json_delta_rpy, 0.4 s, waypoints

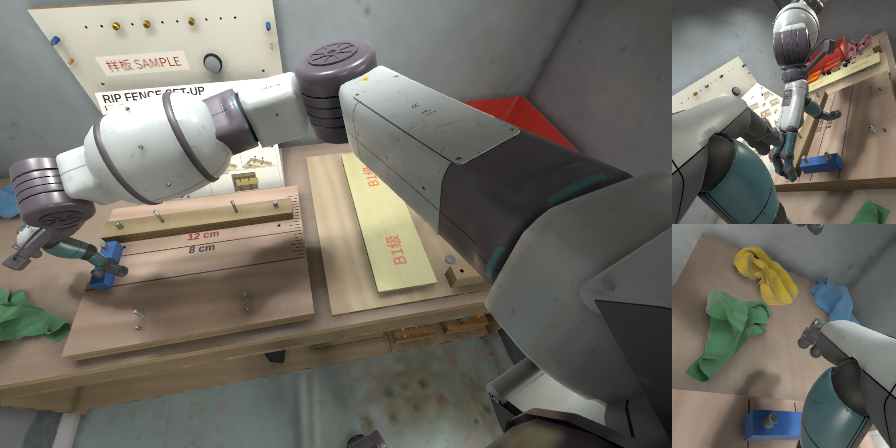R 643 297 114, -3 0 -100, 67 74 -2, 119, tips 21 -44 130, 29 160 130, 5 160 132. L 635 512 241, 9 -33 -94, -22 91 -35, 119, tips 21 14 152, 30 -130 154, 6 -130 154. Base. Head -27 54. Camera 143 -34 655, 53 -27 -81, -46 -89 0

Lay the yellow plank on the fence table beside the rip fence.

{"right": {"position": {"x": -14.1, "y": -37.5, "z": 12.8}, "rotation": {"roll": -0.1, "pitch": 0.0, "yaw": 1.4}, "thumb": {"thumb_x": 0.9, "thumb_y": 11.4, "thumb_z": 10.5}, "index": {"index_x": 0.4, "index_y": -11.3, "index_z": 10.5}, "middle": {"middle_x": 0.0, "middle_y": -10.2, "middle_z": 10.5}}, "left": {"index": {"index_x": 0.0, "index_y": 0.1, "index_z": 0.0}, "middle": {"middle_x": 0.0, "middle_y": 0.1, "middle_z": 0.0}}, "base": {"forward": 0.0, "left": 0.1, "turn_left": 0.0}, "head": {"pan": 0.1, "tilt": 0.0}}
